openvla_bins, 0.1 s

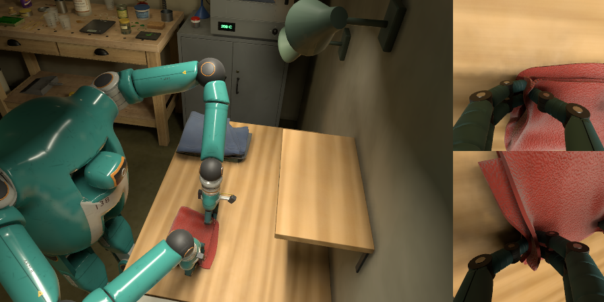R -97 345 1054, 9 47 88, 28 -86 43, 2, tips 0 -7 141, 12 12 145, -12 12 145. L -56 238 1168, -4 77 63, -19 62 -76, 1, tips 0 8 141, 12 -10 144, -12 -10 144. Base. Camera 1783, 3 -75 -66

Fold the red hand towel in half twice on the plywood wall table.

128 128 128 128 128 128 0 128 128 128 128 128 128 128 128 128 128 128 128 128 128 128 0 128 117 121 128 137 123 128 137 123 128 128 128
